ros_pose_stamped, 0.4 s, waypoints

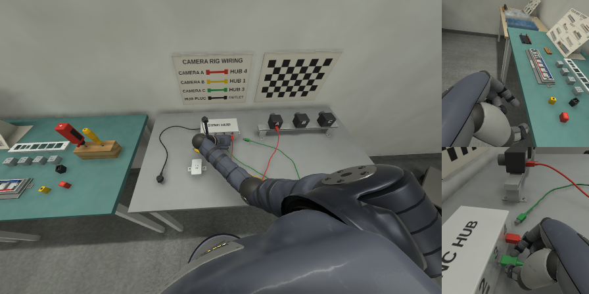R 593 -299 44, 55 -31 -77, -47 -88 2, 2, tips 14 36 124, 16 61 125, 7 45 63, -10 43 56, -22 42 51. L 427 520 255, 71 -19 -68, -26 -97 0, 16, tips 15 -25 124, 15 -69 126, 6 -43 74, -10 -41 66, -21 -39 60. Base. Head -27 53. Camera 114 -33 694, 53 -28 -80, -46 -89 0
right_pose: {position: {x: 0.5932, y: -0.2992, z: 0.0442}, orientation: {x: 0.914, y: -0.226, z: 0.324, w: 0.091}}
right_gripper: {position: 0.0015}
right_thumb: {thumb_x: 0.0142, thumb_y: 0.0363, thumb_z: 0.1237}
right_index: {index_x: 0.0157, index_y: 0.0607, index_z: 0.1251}
right_middle: {middle_x: 0.0067, middle_y: 0.0449, middle_z: 0.0630}
right_ring: {ring_x: -0.0102, ring_y: 0.0425, ring_z: 0.0562}
right_little: {little_x: -0.0220, little_y: 0.0421, little_z: 0.0510}
left_pose: {position: {x: 0.4270, y: 0.5204, z: 0.2547}, orientation: {x: 0.910, y: -0.120, z: 0.395, w: 0.051}}
left_gripper: {position: 0.0159}
left_thumb: {thumb_x: 0.0145, thumb_y: -0.0251, thumb_z: 0.1243}
left_index: {index_x: 0.0152, index_y: -0.0688, index_z: 0.1256}
left_middle: {middle_x: 0.0064, middle_y: -0.0433, middle_z: 0.0742}
left_ring: {ring_x: -0.0097, ring_y: -0.0406, ring_z: 0.0656}
left_little: {little_x: -0.0210, little_y: -0.0388, little_z: 0.0597}
base: {forward: 0.0000, left: 0.0000, turn_left: 0.000}
head: {pan: -0.476, tilt: 0.927}

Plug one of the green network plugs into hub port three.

right_pose: {position: {x: 0.6091, y: -0.3023, z: 0.0435}, orientation: {x: 0.906, y: -0.253, z: 0.323, w: 0.102}}
right_gripper: {position: 0.0000}
right_thumb: {thumb_x: 0.0208, thumb_y: 0.0653, thumb_z: 0.1099}
right_index: {index_x: 0.0213, index_y: 0.0314, index_z: 0.1107}
right_ring: {ring_x: -0.0103, ring_y: 0.0428, ring_z: 0.0561}
right_little: {little_x: -0.0216, little_y: 0.0421, little_z: 0.0510}
left_pose: {position: {x: 0.4282, y: 0.5199, z: 0.2544}, orientation: {x: 0.910, y: -0.120, z: 0.394, w: 0.051}}
left_gripper: {position: 0.0156}
left_thumb: {thumb_x: 0.0146, thumb_y: -0.0247, thumb_z: 0.1239}
left_index: {index_x: 0.0151, index_y: -0.0683, index_z: 0.1255}
left_middle: {middle_x: 0.0061, middle_y: -0.0434, middle_z: 0.0736}
left_ring: {ring_x: -0.0098, ring_y: -0.0406, ring_z: 0.0654}
left_little: {little_x: -0.0212, little_y: -0.0392, little_z: 0.0593}
head: {pan: -0.474, tilt: 0.927}
